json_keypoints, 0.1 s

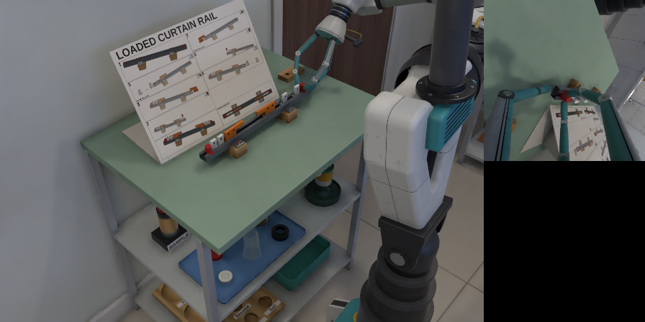R 488 -321 59, 3 70 -71, 9 71 70, 30, tips 0 -38 200, 12 6 200, -12 6 200. Camera -194 716 864, 50 -56 -66, -77 -64 -4
{"arm": {"points": [484.1, -405.5, 144.0, 486.0, -339.0, 40.9, 490.5, -303.4, 76.3], "thumb": [0.0, -37.6, 199.5], "index": [12.3, 5.7, 200.0], "middle": [-12.2, 6.3, 200.0]}}

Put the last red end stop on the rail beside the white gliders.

{"arm": {"points": [483.9, -405.6, 144.0, 485.8, -341.0, 39.1, 490.6, -301.7, 78.2], "thumb": [0.0, -37.8, 199.6], "index": [15.3, 7.7, 199.0], "middle": [-15.2, 8.3, 199.0]}}
